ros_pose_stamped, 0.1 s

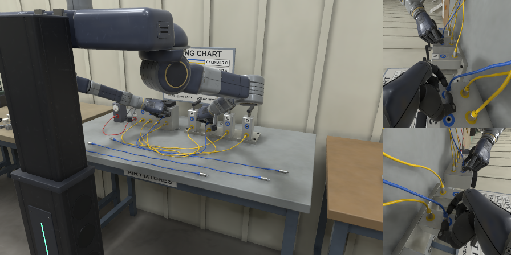R 702 -98 932, 76 3 -65, -3 100 1, 8, tips 19 30 107, 19 61 108, 7 45 63, -10 43 57, -22 42 51. L 699 144 932, 76 -15 -63, 2 98 -21, 8, tips 18 -30 106, 19 -61 107, 7 -45 63, -10 -43 56, -22 -42 51. Base. Camera -539 -563 1366, 86 39 -33, 41 -91 0
right_pose: {position: {x: 0.7016, y: -0.0976, z: 0.9315}, orientation: {x: -0.014, y: 0.907, z: 0.011, w: 0.421}}
right_gripper: {position: 0.0083}
right_thumb: {thumb_x: 0.0187, thumb_y: 0.0296, thumb_z: 0.1066}
right_index: {index_x: 0.0187, index_y: 0.0612, index_z: 0.1079}
right_middle: {middle_x: 0.0067, middle_y: 0.0447, middle_z: 0.0633}
right_ring: {ring_x: -0.0099, ring_y: 0.0430, ring_z: 0.0569}
right_little: {little_x: -0.0219, little_y: 0.0419, little_z: 0.0512}
left_pose: {position: {x: 0.6989, y: 0.1444, z: 0.9317}, orientation: {x: -0.035, y: 0.901, z: -0.100, w: 0.420}}
left_gripper: {position: 0.0079}
left_thumb: {thumb_x: 0.0180, thumb_y: -0.0298, thumb_z: 0.1059}
left_index: {index_x: 0.0189, index_y: -0.0607, index_z: 0.1073}
left_middle: {middle_x: 0.0066, middle_y: -0.0448, middle_z: 0.0627}
left_ring: {ring_x: -0.0104, ring_y: -0.0432, ring_z: 0.0560}
left_little: {little_x: -0.0217, little_y: -0.0416, little_z: 0.0514}
base: {forward: 0.0000, left: 0.0000, turn_left: 0.000}

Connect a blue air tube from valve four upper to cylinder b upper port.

right_pose: {position: {x: 0.6817, y: -0.1003, z: 0.9298}, orientation: {x: -0.002, y: 0.905, z: 0.005, w: 0.425}}
right_gripper: {position: 0.0097}
right_thumb: {thumb_x: 0.0177, thumb_y: 0.0293, thumb_z: 0.1068}
right_index: {index_x: 0.0176, index_y: 0.0644, index_z: 0.1079}
right_middle: {middle_x: 0.0067, middle_y: 0.0447, middle_z: 0.0693}
right_ring: {ring_x: -0.0099, ring_y: 0.0410, ring_z: 0.0629}
right_little: {little_x: -0.0209, little_y: 0.0399, little_z: 0.0562}
left_pose: {position: {x: 0.6801, y: 0.1474, z: 0.9298}, orientation: {x: -0.047, y: 0.901, z: -0.094, w: 0.421}}
left_gripper: {position: 0.0090}
left_thumb: {thumb_x: 0.0180, thumb_y: -0.0289, thumb_z: 0.1060}
left_index: {index_x: 0.0179, index_y: -0.0640, index_z: 0.1073}
left_middle: {middle_x: 0.0066, middle_y: -0.0428, middle_z: 0.0697}
left_ring: {ring_x: -0.0104, ring_y: -0.0412, ring_z: 0.0620}
left_little: {little_x: -0.0217, little_y: -0.0406, little_z: 0.0544}
